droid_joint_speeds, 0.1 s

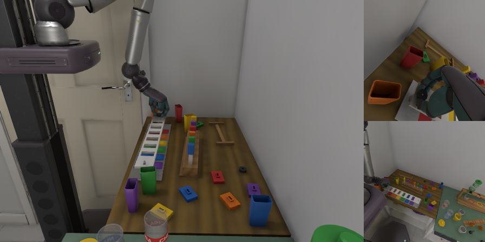R joints -30 71 6 123 34 -51 5, 377 157 70, 0 0 -100, 100 -9 0, 18, tips 15 30 124, 23 63 126, 7 63 125, -10 43 56, -22 41 51. Torso joints 947. Camera 438 -843 493, 4 91 -42, 100 -4 1

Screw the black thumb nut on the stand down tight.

[0.10, 0.01, -0.11, 0.07, -0.60, -0.05, -0.04, 0.80, -0.010, -0.057, 0.010, 0.004, 0.041, 0.006, 0.000, 0.036, 0.006, 0.000, 0.000, 0.000, 0.000, 0.000, 0.000, 0.000]
